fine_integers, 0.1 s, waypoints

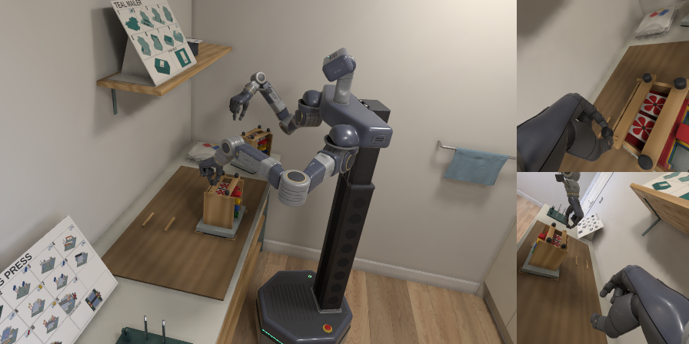R 401 -380 357, 18 18 -97, 69 68 26, 18, tips 15 24 124, 15 70 126, 7 44 74, -10 40 66, -21 39 59. L 534 79 256, 0 -1 -100, -65 76 -1, 5, tips 15 -33 124, 17 -61 125, 6 -44 63, -10 -42 56, -22 -41 51. Base. Camera 587 1375 1024, -16 -86 -48, -99 13 9
40136,-37950,35697,11628,27854,3699,1770,1484,2410,12432,1493,6974,12571,651,4385,7417,-974,4005,6611,-2088,3921,5950,53372,7917,25581,-10939,29436,-116,457,1536,-3304,12402,1689,-6111,12537,611,-4410,6274,-1034,-4193,5602,-2170,-4111,5132,0,0,0

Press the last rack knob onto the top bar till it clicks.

40185,-37908,35498,11630,27855,3690,1731,1503,2456,12431,1456,6939,12562,646,4396,7439,-977,4008,6615,-2150,3931,5895,53335,7935,25478,-10926,29429,-23,0,1867,-5101,11801,1881,-4395,11921,607,-4412,6266,-1056,-4218,5562,-2170,-4211,5032,2,-18,1
